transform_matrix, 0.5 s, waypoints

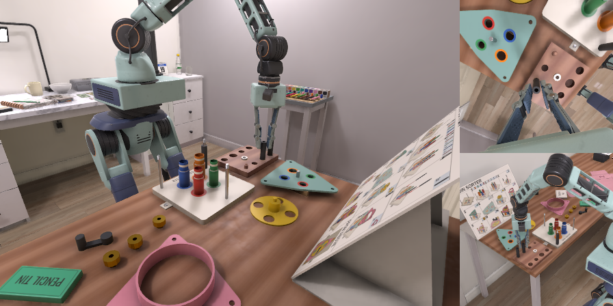R 488 157 860, 0 0 -100, -68 -73 0, 23. Base. Camera 895 -495 1153, -59 70 -40, 76 65 2
matrix: 0.730 -0.683 -0.002 0.488 -0.683 -0.730 -0.001 0.157 -0.001 0.002 -1.000 0.860; gripper: 0.023
base: 0.000 0.000 0.000

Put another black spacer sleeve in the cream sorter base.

matrix: 0.730 -0.683 -0.002 0.488 -0.683 -0.730 0.000 0.156 -0.001 0.001 -1.000 0.877; gripper: 0.013
